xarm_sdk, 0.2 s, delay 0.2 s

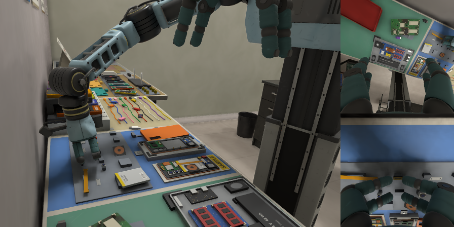R 465 -338 12, -16 6 -99, -34 -94 0, 15, tips 19 -16 109, 19 16 109, -19 15 109, -19 -16 109. L 449 22 350, 0 0 -100, 0 -100 0, 112, tips 19 66 131, 19 -66 131, -19 -66 131, -19 66 131. Base. Camera 726 201 356, -68 -66 -32, -71 70 7
right.set_servo_cartesian([465.2, -338.3, 12.1, 179.9, 9.9, -20.0])
right.set_gripper_position(116)
right.move_thumb(18.6, -15.6, 109.4)
right.move_index(18.6, 15.9, 108.9)
right.move_middle(-18.6, 15.5, 108.9)
right.move_ring(-18.6, -15.7, 109.2)
left.set_servo_cartesian([448.8, 22.1, 350.0, -179.9, 0.0, 0.0])
left.set_gripper_position(850)
left.move_thumb(18.6, 66.1, 131.0)
left.move_index(18.6, -66.1, 131.0)
left.move_middle(-18.6, -66.1, 131.0)
left.move_ring(-18.6, 66.2, 131.0)
base.move(0.0, 0.0, 0.0)

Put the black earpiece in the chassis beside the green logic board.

right.set_servo_cartesian([465.3, -338.2, 12.2, 179.9, 9.9, -20.0])
right.set_gripper_position(0)
right.move_thumb(18.6, -7.0, 109.5)
right.move_index(18.6, 7.8, 109.0)
right.move_middle(-18.6, 7.4, 108.9)
right.move_ring(-18.6, -7.6, 109.2)
base.move(-0.3, -0.1, 0.0)
